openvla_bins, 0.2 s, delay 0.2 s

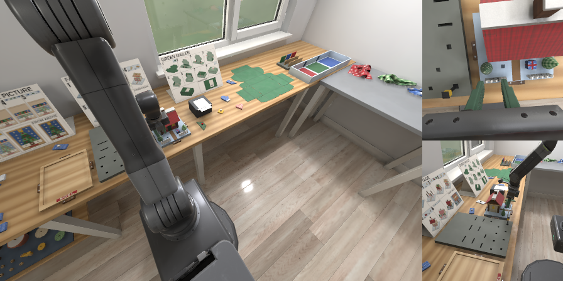R -265 -41 789, -8 50 86, 84 -44 32, 30. Base. Camera 706, 0 -60 -80

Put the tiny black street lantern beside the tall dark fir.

106 146 115 128 128 128 69 128 128 128
